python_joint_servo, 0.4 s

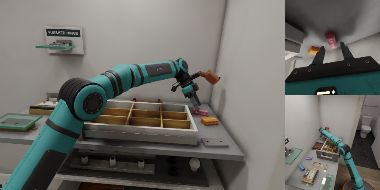R joints 36 35 56 -33 79 75, 777 -663 48, -17 -53 -83, 95 -30 0, 51. Base. Camera -139 -471 398, 94 11 -32, 13 -99 3
arm.servo_j([0.625, 0.608, 0.977, -0.570, 1.379, 1.309])
arm.gripper.move(0.051)
base.move(0.000, 0.000, 0.000)

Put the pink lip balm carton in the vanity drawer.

arm.servo_j([0.633, 0.613, 1.018, -0.575, 1.342, 1.334])
